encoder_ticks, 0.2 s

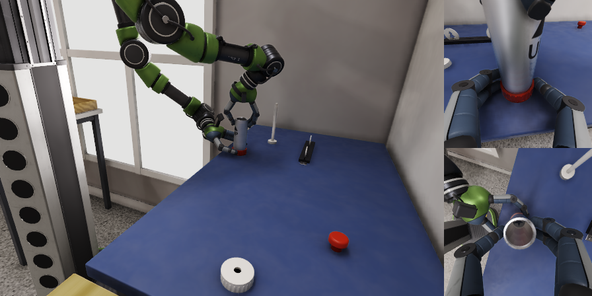R joints -25 35 48 32 -111 26, 539 96 122, 2 29 -96, 100 -4 0, 39, tips 0 -27 144, 12 28 146, -12 30 146. L joints 8 4 50 79 -73 -24, 536 96 20, 80 -49 -34, -55 -83 -9, 48, tips 0 33 145, 12 -31 147, -12 -34 146. Torso joints 816. Base. Camera 439 -789 366, 4 93 -37, 100 -3 4
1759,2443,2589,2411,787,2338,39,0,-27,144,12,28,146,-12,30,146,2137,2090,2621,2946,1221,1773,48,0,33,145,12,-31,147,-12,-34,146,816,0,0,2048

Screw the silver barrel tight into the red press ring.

1764,2328,2775,2520,923,2639,24,0,3,132,12,3,138,-12,2,137,2081,2031,2690,3034,1356,1803,33,0,17,141,12,-19,144,-12,-20,144,816,0,0,2048
